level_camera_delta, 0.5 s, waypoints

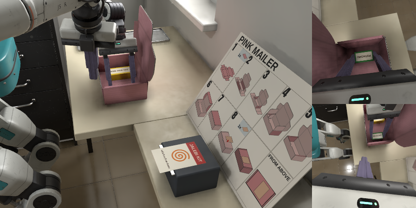R -171 435 740, -7 96 27, 100 7 1, 0. L -112 582 895, 10 91 -41, -97 0 -25, 69. Base. Camera 607, 1 59 81, 100 -1 0

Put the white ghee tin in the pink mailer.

R500500500 L499502500500500500515 B500500500
